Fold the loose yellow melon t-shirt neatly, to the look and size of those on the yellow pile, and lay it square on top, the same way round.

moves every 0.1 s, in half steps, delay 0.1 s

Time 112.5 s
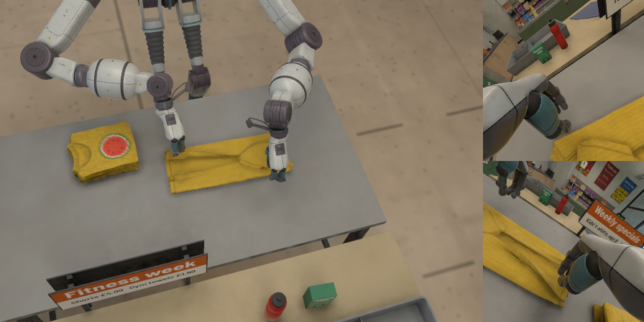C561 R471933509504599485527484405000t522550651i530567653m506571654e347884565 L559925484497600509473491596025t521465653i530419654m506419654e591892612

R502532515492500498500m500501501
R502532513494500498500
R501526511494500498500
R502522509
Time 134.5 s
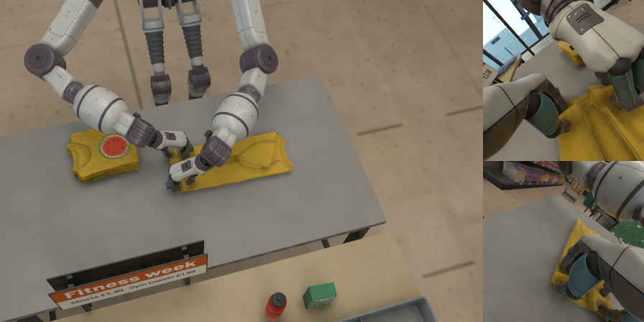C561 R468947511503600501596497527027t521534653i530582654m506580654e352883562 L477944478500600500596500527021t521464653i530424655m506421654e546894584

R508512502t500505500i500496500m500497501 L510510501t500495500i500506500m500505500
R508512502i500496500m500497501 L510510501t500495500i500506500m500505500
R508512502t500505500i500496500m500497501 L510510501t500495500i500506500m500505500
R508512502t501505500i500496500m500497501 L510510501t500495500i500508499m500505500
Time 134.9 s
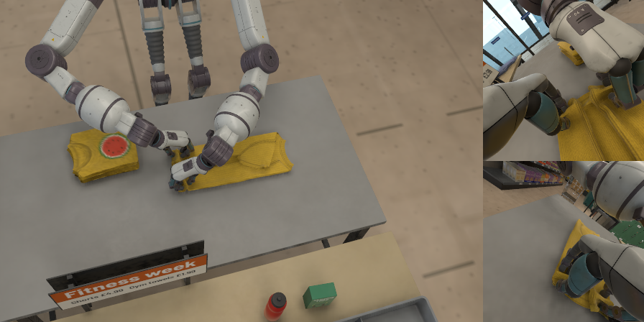C561 R470947511502600501596497527017t521538653i530577654m506574654e353883561 L479944478500600500596500527011t521459653i530429655m506427654e547894584

Rt501506500i500496500m500497501 Lt500494500i500503499m500505500
Rt501506500i500496500m500497501 Lt500494500m500505500
Rt500502499i500496500m500497501 Lt501497499m500506500
Ri500496500m500501500 Lm500506499
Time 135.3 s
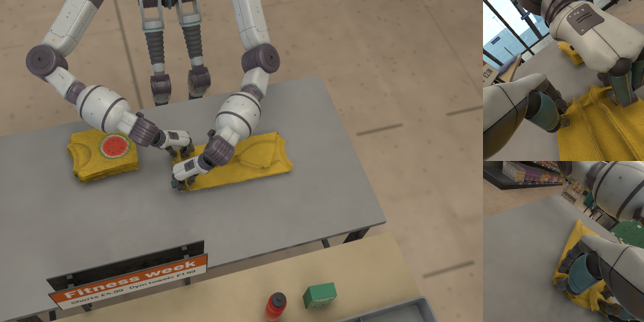C561 R471947511502600500596497527009t521541654i530572654m506570654e353884561 L480944478500600500596500527004t521456654i530431655m506432655e548894585

R500512500t500500499i500496500 Lt501496499m500502499
Ri500495500 Lt502482495i500510496m500504497
Ri500495500m500502501 Lt503470489i499518492m501508495
Ri500495500m500503502 Lt505461483i499524489m501512494
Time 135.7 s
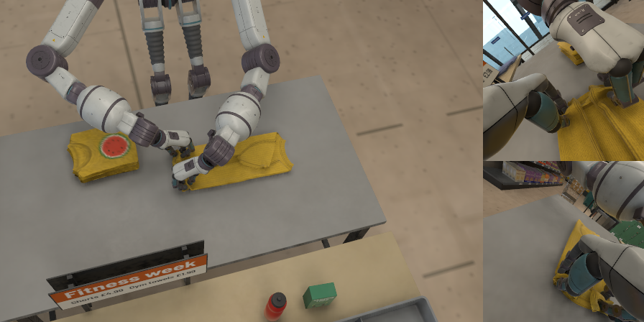C561 R471947511503600501596497527006t521542653i530567655m506570653e353884561 L480944478500600500596500527002t521456654i530432655m506434655e548894585

Ri500494499
Rt501513497i499492497m500499500
Rt503526491i499485493m500494498
Rt505536485i499479489m500491496
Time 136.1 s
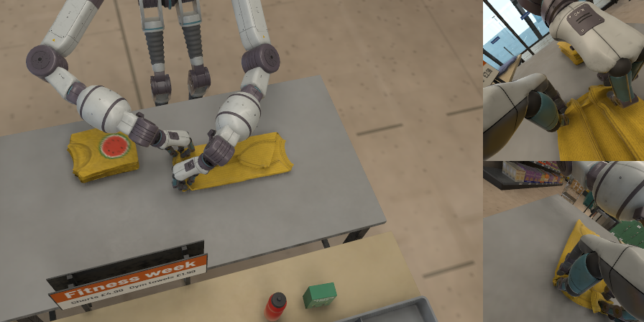C561 R471947511503600501596497527004t521542653i530562655m506570653e353884561 L480944478500600500596500527000t520454654i527432654m506434655e548894585

Rm500491497
R498510499
Ri500477489
Rt505533486i500476489m501493497
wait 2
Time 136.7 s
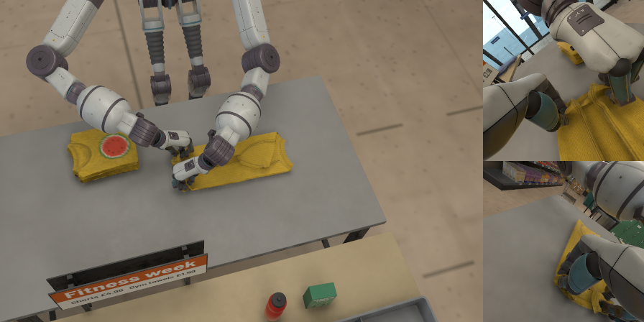C561 R471947511503600501596497527000t521546652i530564655m506566652e353884561 L480944478500600500596500527000t520453654i527432654m506434655e548894585

Ri498475488
R500510500 L502508499
R503504503499500502500 L506502500
R507496504499500504500 L510494501501500502500
R512490503500500506500t505533486i497476489 L514488502501500504500
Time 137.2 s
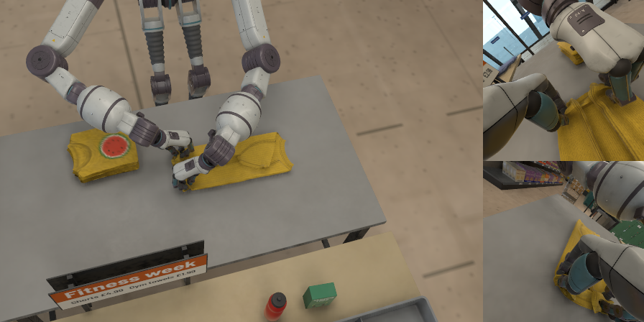C561 R471947512502600500596498527000t521547652i531563655m506566652e353884561 L481944478500600500596500527000t520453653i527432655m506434655e548894585

R513482504500500506500 L514482502499500504500
R515478504498500506500 L515478504499498504500
R515478506t505534485i497475488m500492497 L515476504499498504500
R517476507498498506500 L517476505499500504500
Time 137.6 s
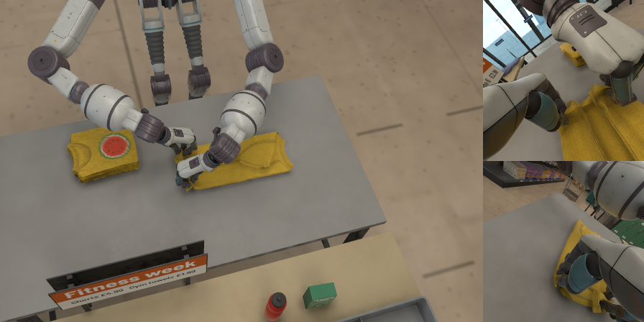C561 R474943512498600500596502527000t521547653i531563655m506566652e356882559 L484940479497600499596503528000t520453653i527432655m506434655e551894586

R519474506498498506500 L518476503501500504500
R521472506498500506500 L522472504501500504500
R521474506500500506500 L524472505498500506500
R525470507498500506500 L526472505498500506500
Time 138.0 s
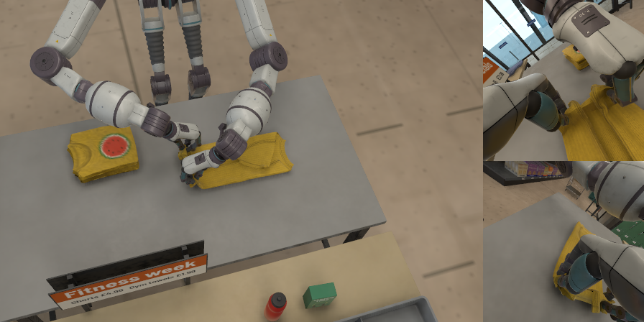C561 R478937513494600498596506527000t520547653i530563655m506565652e359880556 L488934480494600499596506528000t520453653i527432655m506434655e555893587

R527470508498500506500e522480481 L526472505498500506500
R527470508498500506500 L527470506498500506500
R529470506498500506500 L527472506500500506500
R531470509498500506500 L527474506500500506500
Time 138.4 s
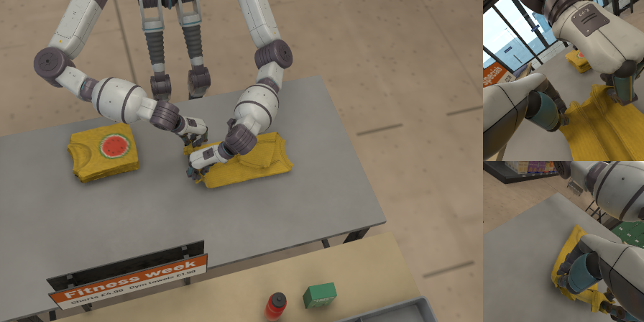C561 R483931515490599497596511527000t520547653i530563655m506565652e363876552 L493927481490599497596511527000t520453653i527432655m506434655e560893590

R531468509498500506500 L530470504498500506500
R531470507498500506500 L531470507498500506500
R533472508500500508500 L531472509498500506500
R533472508498500508500 L531474507498500506500e526492512
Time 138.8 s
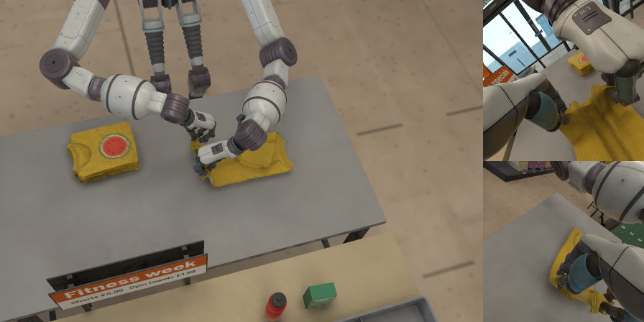C561 R490924516485599496595515527000t520547653i530563655m506565652e370873549 L499921482485599496595515527000t520453653i527432655m506434655e565892592

R533470508498500506500 L532474505500500506500
R531472509498500506500 L530474504500500508500
R529474508498500506500 L529476506498500508500
R529476508498500506500 L529476506498500506500
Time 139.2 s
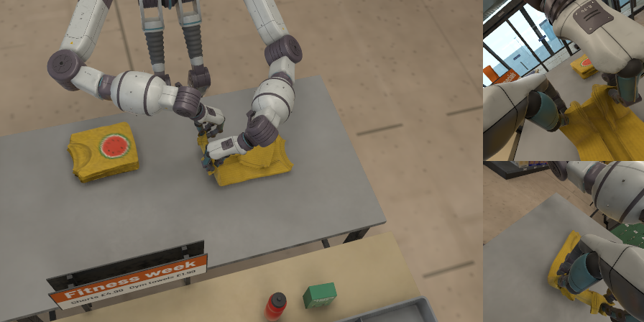C561 R497918518480598495594520527000t520547653i530563655m506565652e378870545 L506915484480598495594520527000t520453653i527432655m506434655e570891594

R529476506498500506500 L527476506498500506500
R529478506498500506500 L527480506498500506500
R527480508498500506500 L526480505
R525480507498500506500e531480488 L524480505499500504500
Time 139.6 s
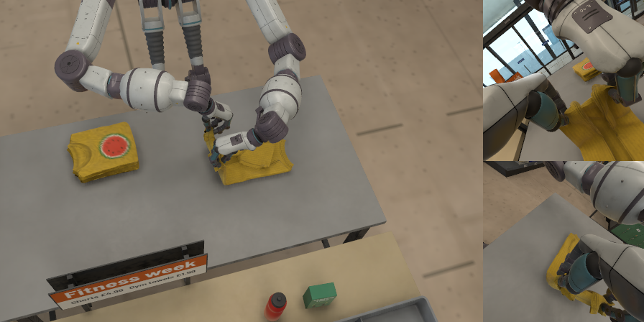C561 R503913519476597494593525527000t520547653i530563655m506565652e385867542 L512910485476597493593524527000t520453653i527432655m506434655e574891596

R521480506499500504500e526478489 L522480504498500506500
R521484506499500504500 L519486506
R519486506499500504500 L518486503499500504500
R517486505499500504500 L518486503499500504500
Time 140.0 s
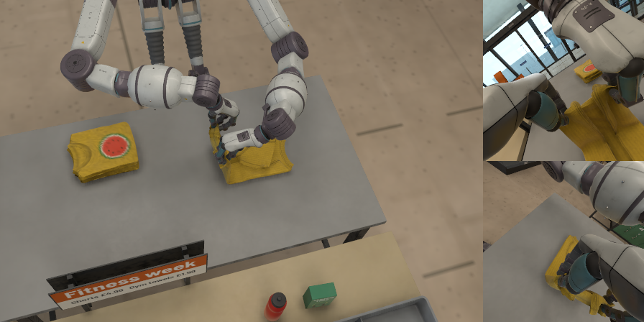C561 R508909520473596493592528526000t520547653i530563655m506565652e391863540 L516906486474596493593527526000t520453653i527432655m506434655e576891598

R515488504 L516490503
L508494502501500502500
L502496501
hold
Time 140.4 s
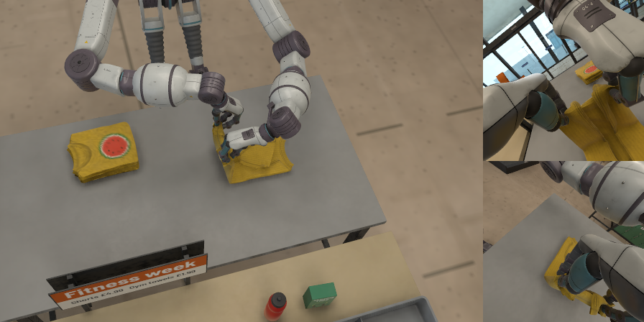C561 R510907521472596492592529526000t520547653i530563655m506565652e395862539 L519904487472596493592529526000t520453653i527432655m506434655e578890599

hold
hold
hold
R508498502499500502500 L506500502498500501500
R513496504499500504500 L512498501497500503500
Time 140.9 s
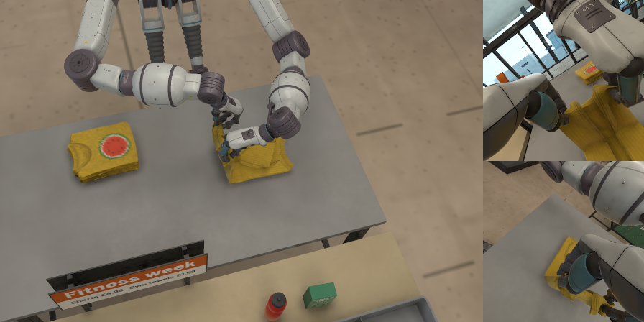C561 R510907521472596492592529526000t520547653i530563655m506565652e395862539 L519904487472596493592529526000t520453653i527432655m506434655e578890599

R519494506498500506500 L518496503499500504500
R521496506 L522496504499500504500
R522496504499500504500 L524498505498500506500
R521496506498500506500 L522498504498500506500
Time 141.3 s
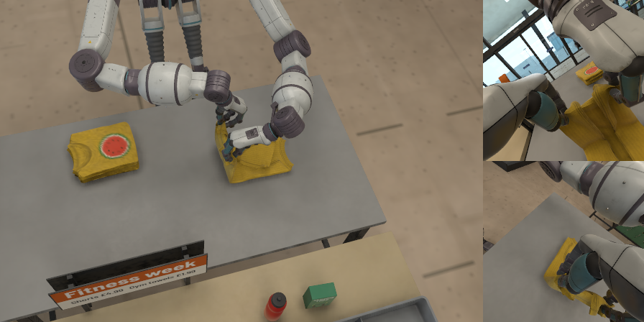C561 R513906522469595492591532526000t520547653i530563655m506565652e399860538 L522904487469595491591532526000t520453653i527431655m506434655e579891600

R523496507496500505500 L524498505498500506500
R525498507496500505500 L525502507498500506500
R527500508498500506500 L525504507498500506500
R527504506498500506500 L526506505498500506500
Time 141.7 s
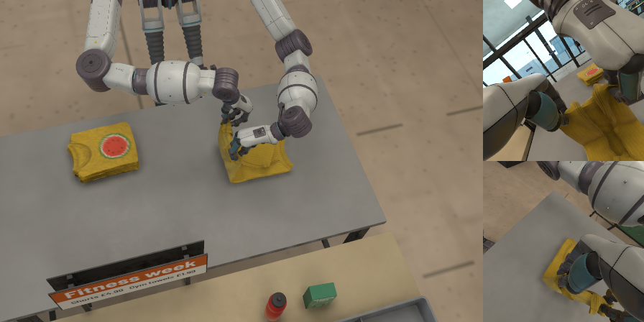C561 R518905523465593490590536526000t520547653i530563655m506565652e406859537 L527903488465593490590536525000t520453653i527431655m506434655e581892603

R527508506498500506500 L526510505498500506500e511504513
R526512505498500508500 L526512505498500508500e511506513
R527514508498500508500 L526514505498500508500
R527520508498500506500 L526520505498500506500
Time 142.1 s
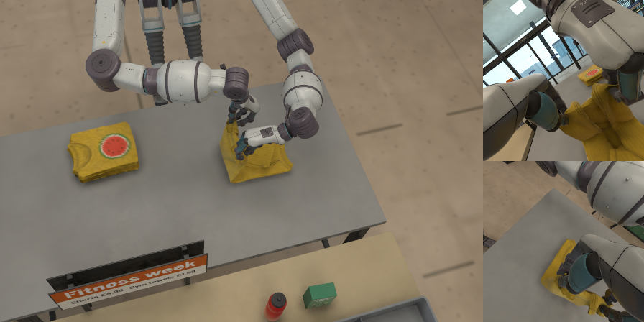C561 R524907524461591489588541525000t520547653i530563655m506565652e414858537 L532905489461591489588541525000t520452653i527431655m506434655e583893605

R527522508498500506500 L526524505498500506500
R526526505496500507500e534500504 L526526505498500508500
R526528505496500507500e536498504 L526528505498500508500
R526530505498500506500e536502504 L527530506498500508500
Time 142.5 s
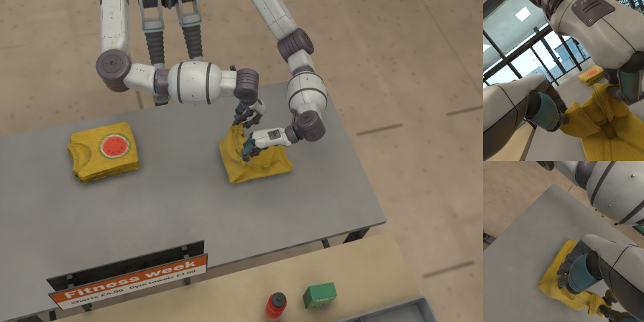C561 R529911525456589488585546524000t520547653i530563655m506565652e422858537 L537910491456589487586546524000t520452653i527431655m506434655e583896608

R527530508498500506500 L526532505498500506500
R527532508498500508500 L526532505498500506500
R527530508498500508500 L526526505498500506500
R526530505496500505500 L527530508498498506500
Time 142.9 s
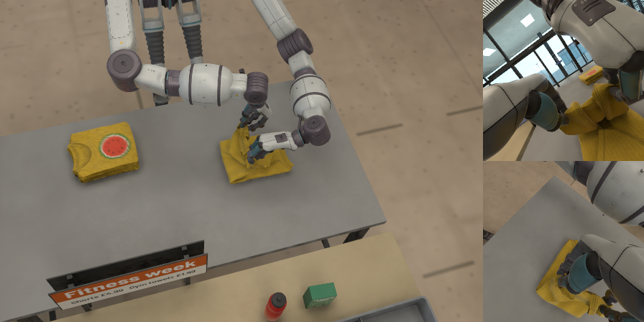C561 R535918526451586487583551524000t520547653i530563655m506565652e430859539 L543916492452586486583550523000t520452653i527431655m506434655e583899610

R525528507497500503500 L525528507498500506500
R525526507499500504500 L526526505498500506500
R526524505498500506500 L524524505498500506500
R526524505 L526526505499500504500
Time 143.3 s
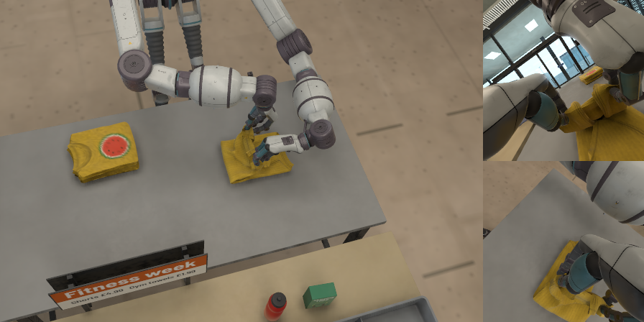C561 R540924528448584486581554523000t520547653i530563655m506565652e438861541 L548922493448584485581554523000t520452653i527431655m506434655e583901612

R525524507497500503500 L524524505499500504500
R523522509496500505500 L523522507499500504500
R521520506 L521520506499500504500
R521518506499498504500 L522518504499500504500
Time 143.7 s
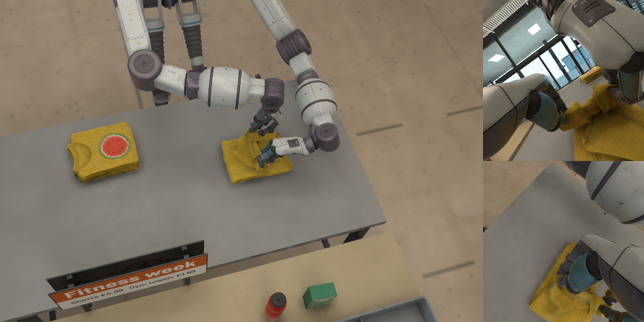C561 R545929529444582485579558522000t520547653i530563655m506565652e445863543 L553927494445582484579557522000t520452653i527431655m506434655e583902612

R519518506499500504500 L520518504499500504500
R519516506499500504500 L517516505
R515516504 L515516504499500502500
R515514504499500502500 L516512503499500504500
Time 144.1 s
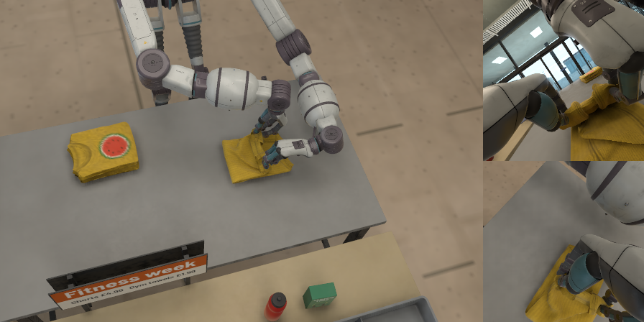C561 R549933530442580484577560522000t520547653i530563655m506565652e452864546 L557931495443580484577560522000t520452653i527431655m506434655e583902612

R513514504499500502500e521496508 L514512502
R513510504499500502500e519494507 L512510503499500502500
L508508502
hold
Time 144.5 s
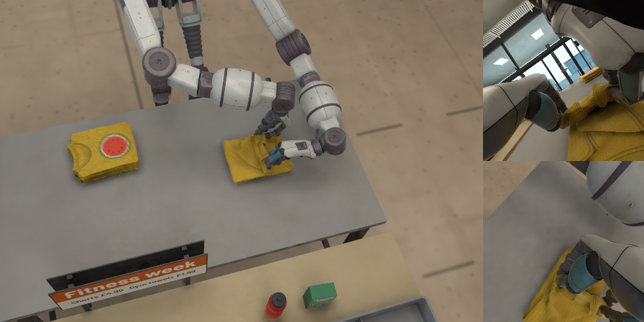C561 R552935531441579484576561522000t520547653i530563655m506565652e456864548 L560933496441579483576562521000t520452653i527431655m506434655e582901611

R499500498498500499500
hold
hold
R505502504 L504502501
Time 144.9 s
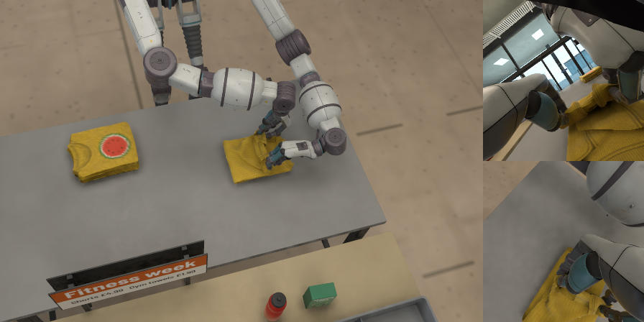C561 R552936531441579483576562521000t520547653i530563655m506565652e456864548 L561934496441579483576562521000t520452653i527431655m506434655e582901611

R509504505499500502500 L508504502
R512508503 L512506503499498502500
R513508504499500502500 L513508504
R515508506499500502500 L515510504499500502500
